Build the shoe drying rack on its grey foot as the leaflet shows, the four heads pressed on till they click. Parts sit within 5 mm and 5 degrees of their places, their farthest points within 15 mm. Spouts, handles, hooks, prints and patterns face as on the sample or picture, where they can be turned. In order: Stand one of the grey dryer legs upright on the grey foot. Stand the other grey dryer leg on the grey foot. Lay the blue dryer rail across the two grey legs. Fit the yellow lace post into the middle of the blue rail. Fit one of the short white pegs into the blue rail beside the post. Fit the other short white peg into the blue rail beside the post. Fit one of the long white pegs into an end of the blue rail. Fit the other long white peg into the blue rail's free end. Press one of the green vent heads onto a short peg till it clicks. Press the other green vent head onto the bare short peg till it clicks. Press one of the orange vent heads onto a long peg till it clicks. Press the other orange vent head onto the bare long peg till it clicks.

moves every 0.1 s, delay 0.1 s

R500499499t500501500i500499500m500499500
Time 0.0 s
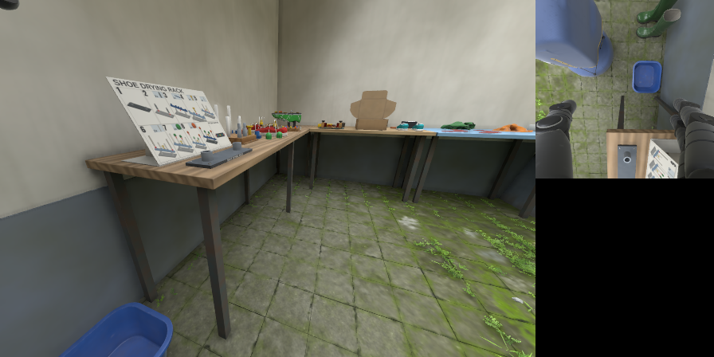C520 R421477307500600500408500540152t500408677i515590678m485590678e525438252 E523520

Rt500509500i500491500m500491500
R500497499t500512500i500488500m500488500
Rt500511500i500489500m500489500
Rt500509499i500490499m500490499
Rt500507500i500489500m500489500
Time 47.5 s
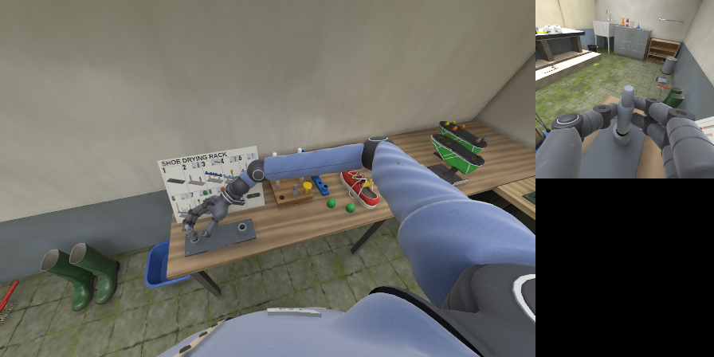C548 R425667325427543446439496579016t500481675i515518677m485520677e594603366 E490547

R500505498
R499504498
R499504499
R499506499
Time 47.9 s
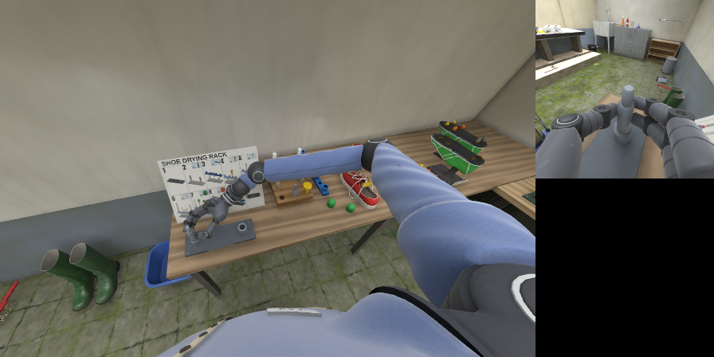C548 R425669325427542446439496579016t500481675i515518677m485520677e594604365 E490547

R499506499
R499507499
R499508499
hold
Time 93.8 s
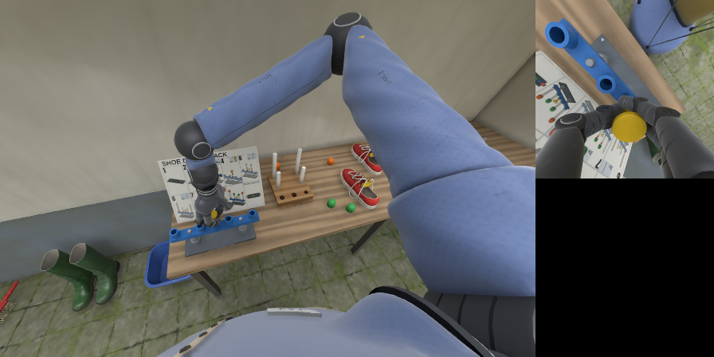C548 R450654332490599502452497412001t500485674i515499674m485518678e546528377 E490547

Rt500491501i500517502m500507500
Rt500479502i500533503m500517500
Rt500477502i500540502m500524499
Rt500485501i500538500m500514500
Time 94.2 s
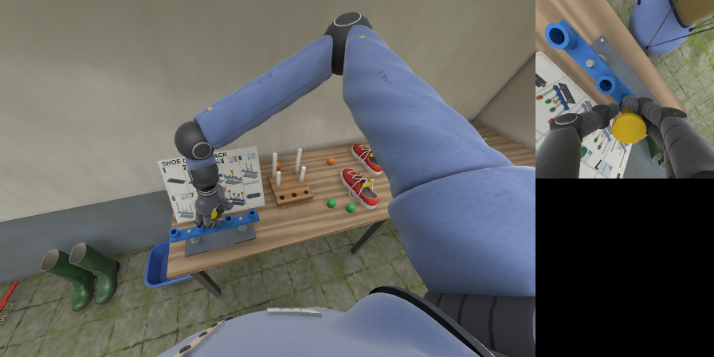C548 R450654332490599502452497412030t500472676i515519677m485529678e546528377 E490547

Ri500515501m500505500
Ri500501501m500498500
hold
hold
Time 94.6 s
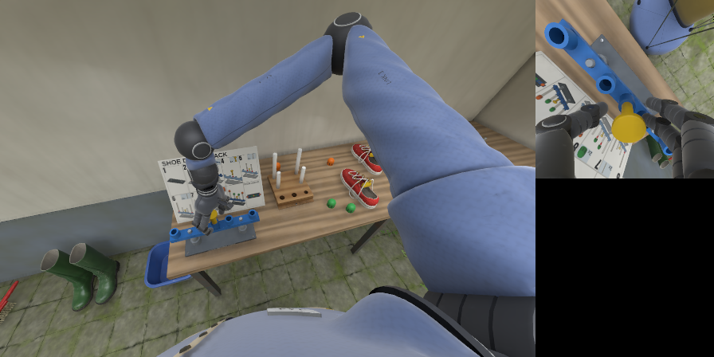C548 R450654332490599502452497412056t500462676i515541678m485539678e546528377 E490547

R499499499i500498500m500499500
hold
Ri500499500
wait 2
R499489499
R499478499
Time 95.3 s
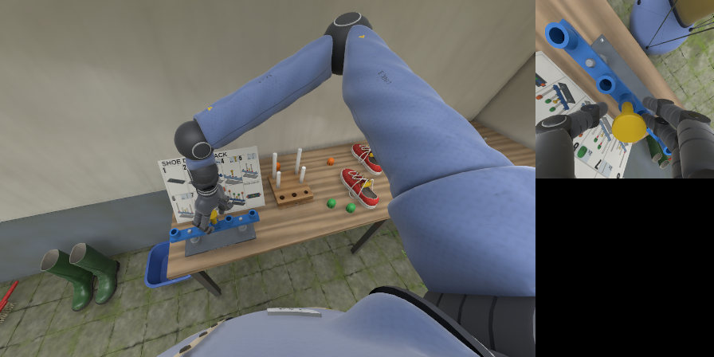C548 R450653332490599502452497412054t500462676i515538678m485538678e547527377 E490547

R500469499
R501467500t500504500i500496500m500496500
R507471508500500499500t500511500i500488500m500488500
R516480516t500511500
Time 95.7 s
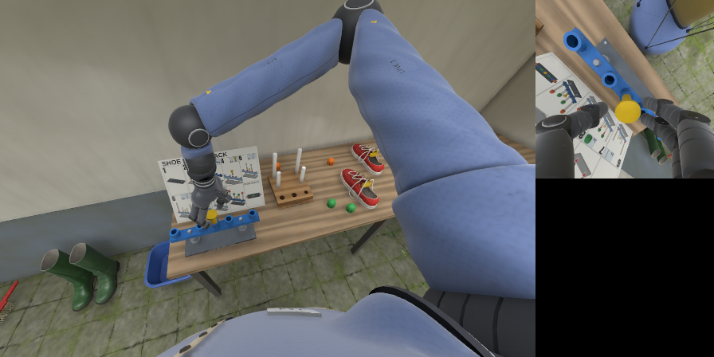C548 R450641333490599502452497412051t500463676i515536678m485536678e551518375 E490547

R526489526499500498500t500503500i500497500m500497500e538492498
R533495533t500517494i500487496m500487496e544496497
R536499537500500498500t500503500i500498500m500498500
R537501538500500498500t500518494i500485496m500485496
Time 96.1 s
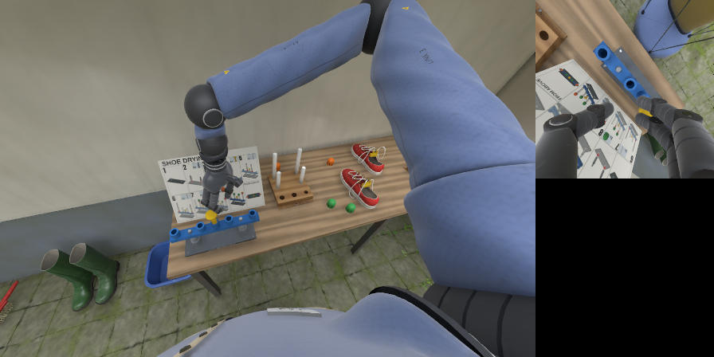C548 R463637345492600501452497412025t500477674i515524677m485524676e569516374 E490547

R537503538500500498500t500495503i500502502m500502502
R538504537500500497500t500507498i500493498m500493498e540503494
R538505538t500490504i500506503m500506503e537503493
R537506538501501498500t500494502e536505493
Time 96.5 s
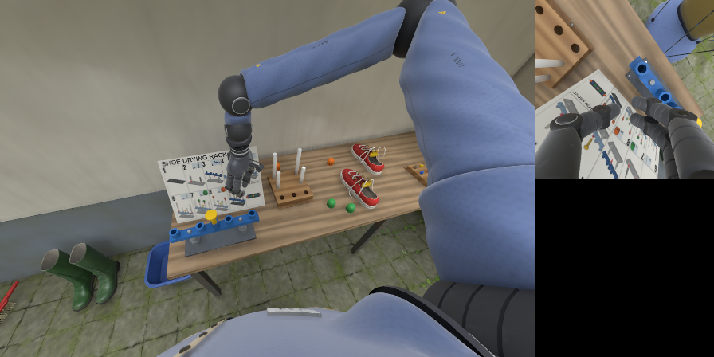C548 R479638362495600500452498412015t500481674i515519676m485519676e586517371 E490547

R537507538501501498500i500506502e534507493
R538507537500500498500e531506492
R538507537500500498500i500501500m500501500e527506492
R537507537501500498500e525505492
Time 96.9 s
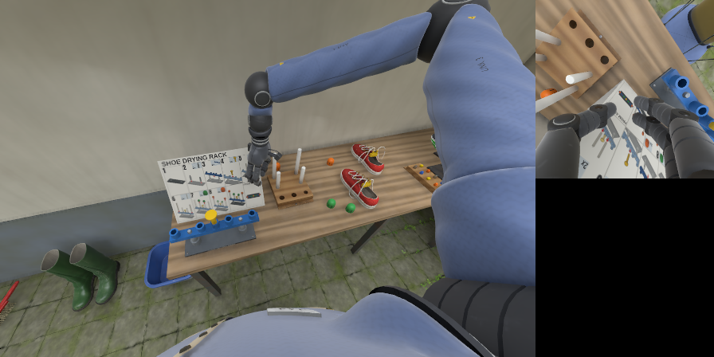C548 R495642379497600500451498413027t500475676i515524678m485524678e600519368 E490547

R534507534501500498500
R530506530501500498500
R523505523501500498500
R515503516
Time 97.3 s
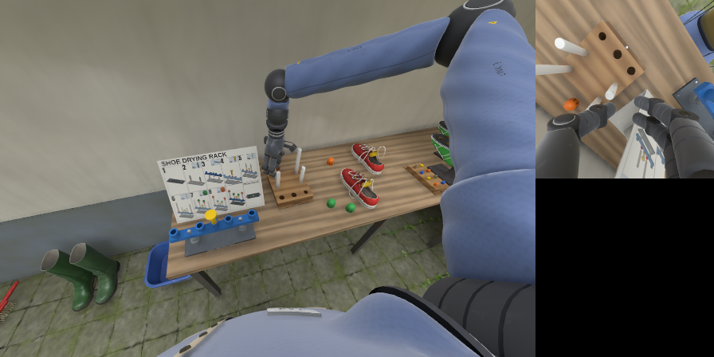C548 R510645393499600500451499413027t500475676i515525678m485524678e608521365 E490547

R507501507
hold
R499499499500500499500
R499498499
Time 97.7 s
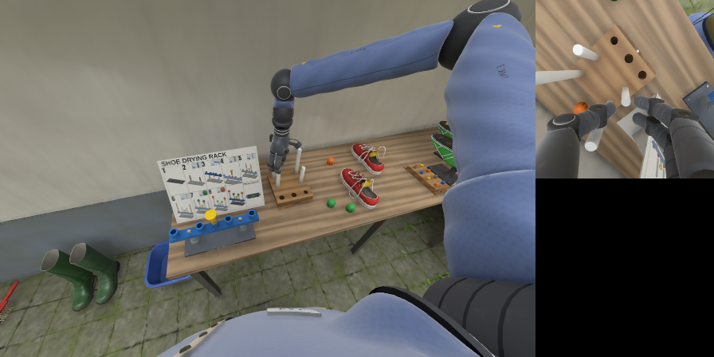C548 R513646396500600500451500413027t500475676i515525678m485524678e609522365 E490547

hold
hold
hold
R499508499
R500517499
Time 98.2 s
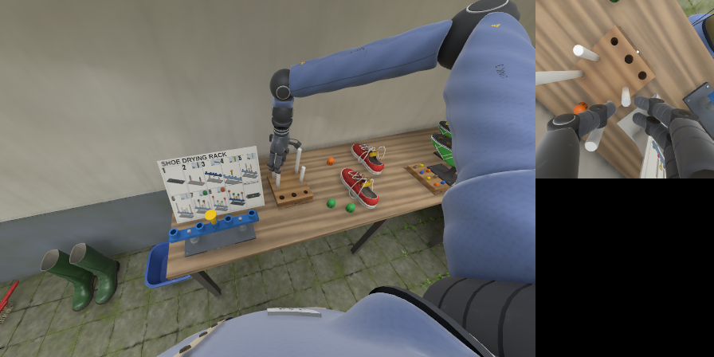C548 R513646396500600500451500413027t500475676i515525678m485524678e608522365 E490547

R500523500e499513504
R500522500t500503500i500495500m500495500
R500518498t500504500m500494500
R499512498t500504500i500495500
